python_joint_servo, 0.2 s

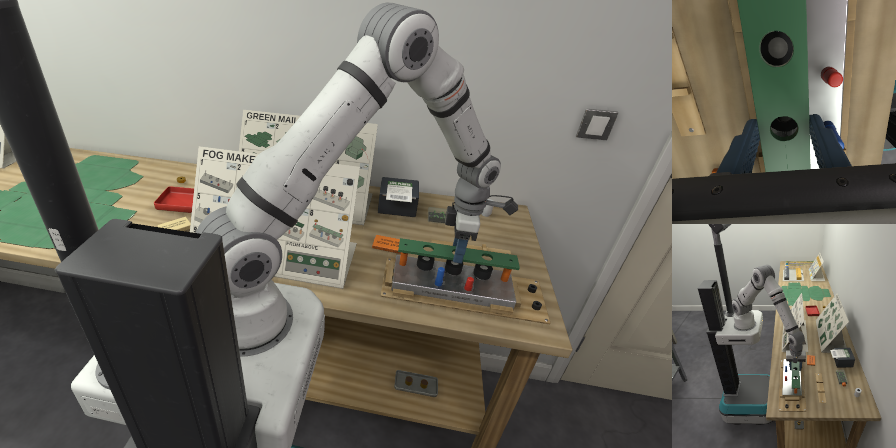R joints 48 39 104 0 37 43, 421 -394 102, 0 0 -100, -100 0 0, 47. Torso joints 588. Base. Camera -433 -248 734, 81 15 -57, 20 -98 3
arm.servo_j([0.830, 0.676, 1.814, 0.000, 0.652, 0.743])
arm.gripper.move(0.047)
torso.move(0.588)
base.move(0.000, 0.000, 0.000)

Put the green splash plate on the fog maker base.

arm.servo_j([0.830, 0.689, 1.816, 0.000, 0.638, 0.742])
arm.gripper.move(0.038)
